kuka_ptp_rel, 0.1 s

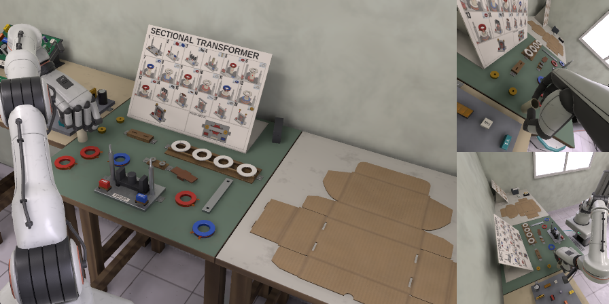R joints -38 50 51 -76 133 85, 622 302 38, 0 -2 -100, -11 -99 2, 11, tips 25 43 154, 25 87 156, 9 62 99, -14 57 89, -30 56 80. Torso joints 357. Base. Camera -444 -493 899, 77 24 -58, 33 -94 5

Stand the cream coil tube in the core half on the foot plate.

PTP_REL {A1 0.04, A2 -0.13, A3 0.02, A4 -0.12, A5 0.13, A6 -0.17}
GRIP(0.0)
SET_middle({middle_x 0.0, middle_y 0.0, middle_z -1.2})
SET_ring({ring_x 0.4, ring_y 0.6, ring_z -1.1})
